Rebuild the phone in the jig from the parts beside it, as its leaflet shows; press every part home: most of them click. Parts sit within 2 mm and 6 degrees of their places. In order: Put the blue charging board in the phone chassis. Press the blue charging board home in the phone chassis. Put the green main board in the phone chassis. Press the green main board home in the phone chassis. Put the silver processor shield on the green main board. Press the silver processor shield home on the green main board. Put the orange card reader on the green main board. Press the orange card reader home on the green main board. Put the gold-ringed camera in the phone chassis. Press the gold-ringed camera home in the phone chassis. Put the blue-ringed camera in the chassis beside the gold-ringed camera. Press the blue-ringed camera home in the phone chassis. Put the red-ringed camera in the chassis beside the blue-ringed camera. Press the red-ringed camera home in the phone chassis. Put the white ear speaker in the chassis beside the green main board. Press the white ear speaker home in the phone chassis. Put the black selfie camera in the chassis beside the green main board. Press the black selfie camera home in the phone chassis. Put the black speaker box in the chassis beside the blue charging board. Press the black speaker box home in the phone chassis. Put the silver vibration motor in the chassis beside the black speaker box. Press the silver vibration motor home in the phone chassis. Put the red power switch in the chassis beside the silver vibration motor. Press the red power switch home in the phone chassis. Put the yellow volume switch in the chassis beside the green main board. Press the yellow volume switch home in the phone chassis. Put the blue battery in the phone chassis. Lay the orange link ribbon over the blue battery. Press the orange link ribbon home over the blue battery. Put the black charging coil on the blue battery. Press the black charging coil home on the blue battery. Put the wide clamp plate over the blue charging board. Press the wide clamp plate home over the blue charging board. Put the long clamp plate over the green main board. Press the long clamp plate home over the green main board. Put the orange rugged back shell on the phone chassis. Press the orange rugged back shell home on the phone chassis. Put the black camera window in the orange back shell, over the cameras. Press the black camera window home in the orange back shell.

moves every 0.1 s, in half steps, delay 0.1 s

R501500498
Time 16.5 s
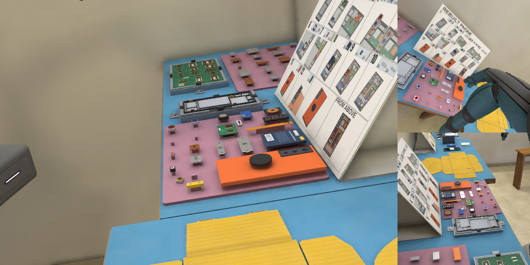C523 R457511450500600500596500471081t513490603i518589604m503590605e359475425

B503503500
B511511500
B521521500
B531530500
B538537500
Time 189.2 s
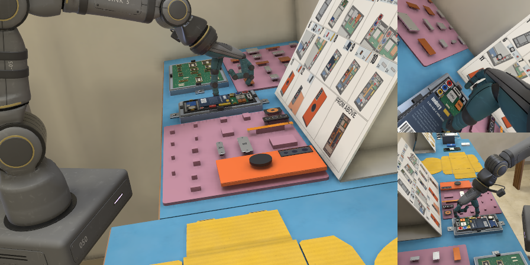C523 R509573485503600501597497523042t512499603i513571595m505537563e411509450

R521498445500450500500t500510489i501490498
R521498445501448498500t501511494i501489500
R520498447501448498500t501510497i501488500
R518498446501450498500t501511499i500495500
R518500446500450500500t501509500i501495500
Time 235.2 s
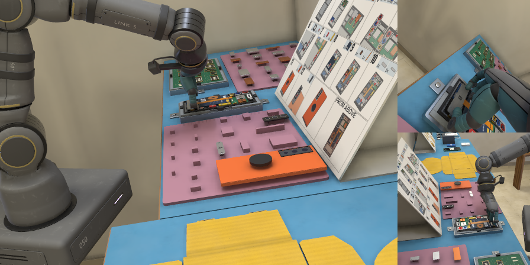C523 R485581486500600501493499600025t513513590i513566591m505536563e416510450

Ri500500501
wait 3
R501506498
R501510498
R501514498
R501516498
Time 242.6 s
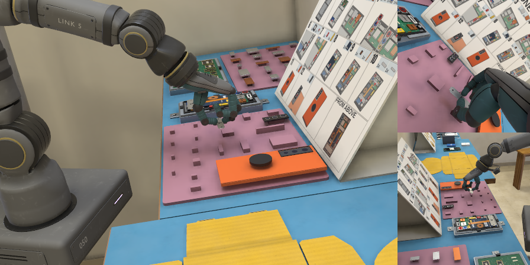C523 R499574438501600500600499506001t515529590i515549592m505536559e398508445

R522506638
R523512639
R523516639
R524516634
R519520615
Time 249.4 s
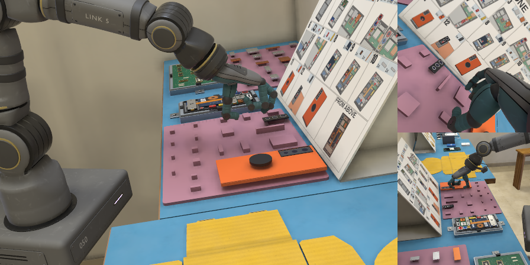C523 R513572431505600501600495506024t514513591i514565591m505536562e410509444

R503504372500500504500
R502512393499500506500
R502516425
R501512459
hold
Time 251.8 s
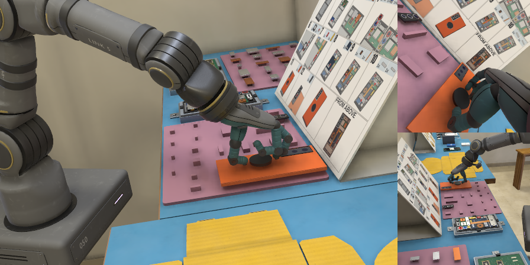C523 R513581405501600500600499506024t514513591i514565591m505536562e421512437

R501500498500500500500t500501500i500498501
Rt500504500i500495501
hold
Ri501495500
Rt499499499i500499499
R500500500t500501499i501497498m500500498
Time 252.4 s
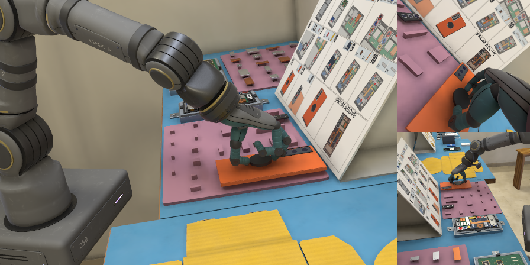C523 R513581405501600500600499507020t514516591i514561592m505536562e421512437

Rt500503499i501496498m500500497
hold
Rt500505499i500495499m500500497
Rm500500497
Rt501504499
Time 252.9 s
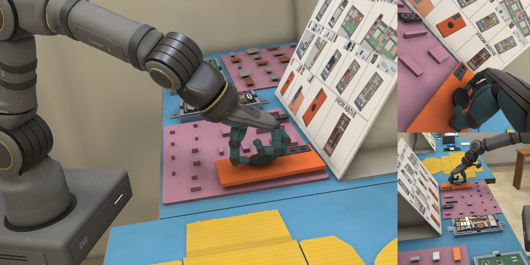C523 R513581405501600500600499507019t513516590i514560591m505536559e421512437

Rt501504499i501495499m500500497
hold
R500498500
R500492500m500500498
R500484500
R501476498
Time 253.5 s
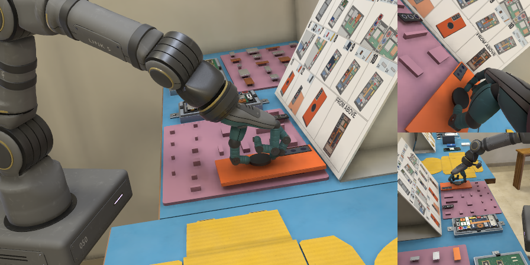C523 R513580405501600500600499507018t514517591i514560591m505536555e421512437

R498466515m500501499
R489458547
R482458582
R475472610
R471486625
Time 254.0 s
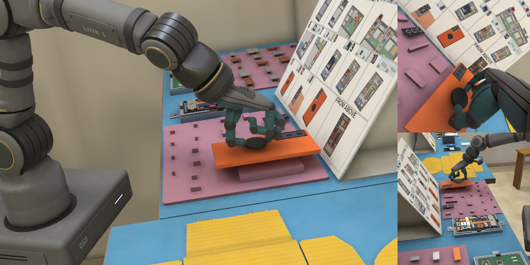C523 R512574412501600500600499507019t514517591i514560592m505537553e416511440

R470496631
R469498632
R471500633
R471500633
R472500632
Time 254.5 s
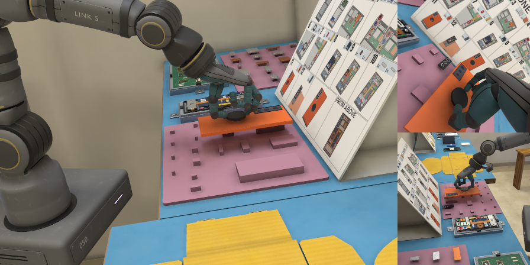C523 R506572438501600500600499507019t514517591i514560592m505537553e404508446

R470500631
R469498632
R471500633
R471506633
R473512621
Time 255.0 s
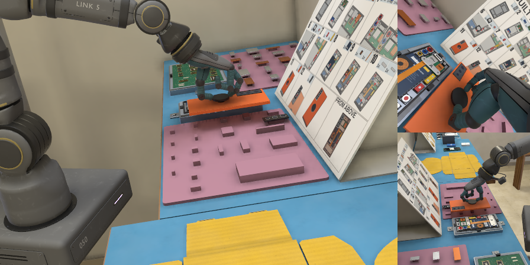C523 R500572466501600500600499507019t514517591i514560592m505537553e398508448

R477518600
R485518570
R492512537
hold
hold
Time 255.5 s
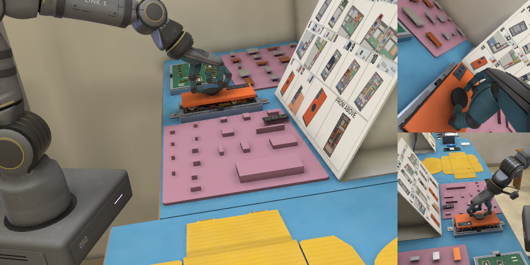C523 R496575486501600500600499507019t514517591i514560592m505537553e401508450

hold
hold
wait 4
R503504495497500498500
R504510493495502497500
R504514493
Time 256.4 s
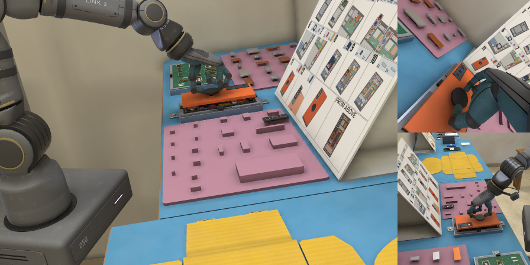C523 R496575486501600500600499507019t514517591i514560592m505537553e401508450

R502512497
R500508496
R499506497
hold
R497502501
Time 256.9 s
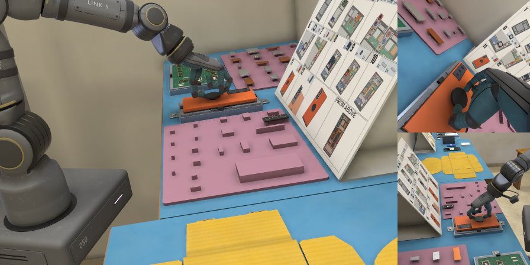C523 R497578485503600498600498506019t514517591i514560592m505537553e401508450

hold
R500502500t500503499i500496499
Rt500501500i500499500
Rt500499500i500501500
Rt500498500
Rt500497500i500502500
R501500498t500497500i500503500
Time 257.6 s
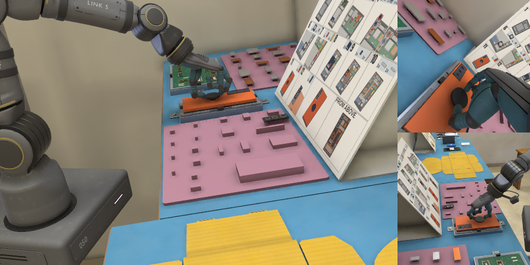C523 R496578485503600498600498506019t514517591i514560591m505537553e401508450

Rt500497500i500503500
Rt500499500i500503500m500500502
Rm500500505
Rt499501500
Rm500500505
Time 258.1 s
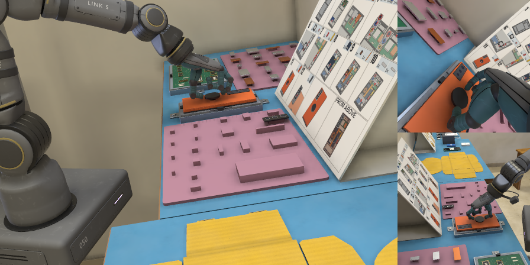C523 R497578485503600498600498506025t514514591i514564591m505537555e401508450

Rm500500504
Rm500499504
hold
hold
R499494497
